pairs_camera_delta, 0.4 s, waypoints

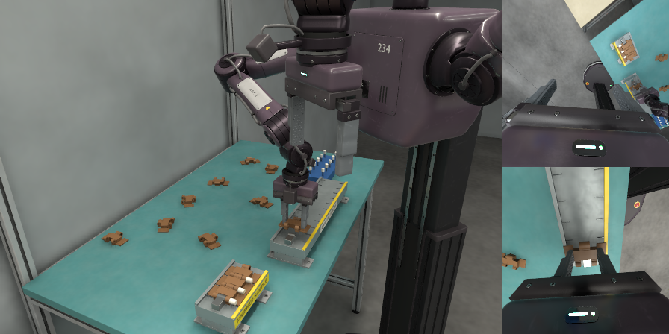R 119 148 1080, 3 91 41, 88 17 -44, 43. L 93 -24 545, 3 91 41, -39 -36 85, 110. Base. Camera 684, -3 -91 -41

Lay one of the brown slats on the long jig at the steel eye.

R: position x=+0 y=+5 z=+3 rotation rx=+0.0 ry=+0.0 rz=+0.0 grip=-13 | L: position x=+0 y=+0 z=+0 rotation rx=+0.0 ry=+0.0 rz=+0.1 | base forward=+0 left=+0 turn_left=+0.0
